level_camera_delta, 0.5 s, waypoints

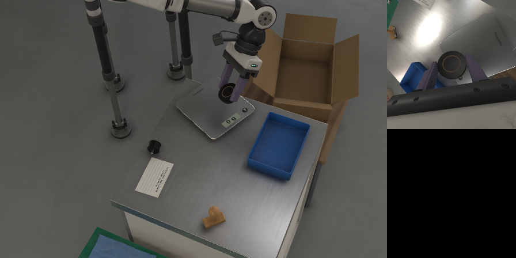R 57 1042 897, -36 85 -38, -42 22 88, 57. Camera 1885, -3 80 59, 100 4 0

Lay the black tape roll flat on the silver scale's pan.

R466531535494478539496
